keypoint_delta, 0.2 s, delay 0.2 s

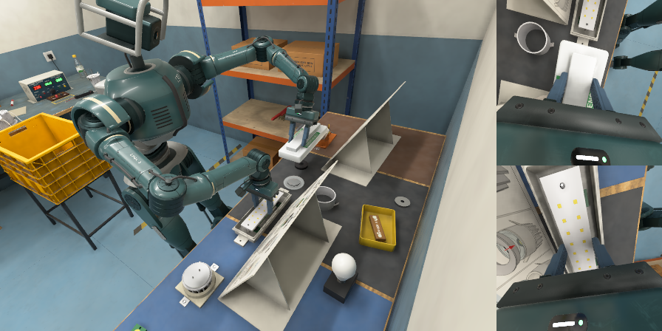R -19 711 680, 1 100 0, -81 0 59, 47. L 128 576 880, -21 94 -28, -81 0 59, 43. Base. Camera 754, -6 61 79, 99 10 0

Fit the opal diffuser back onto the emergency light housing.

R500501500509499494491499507 L500500500508499494492499506 B500500500
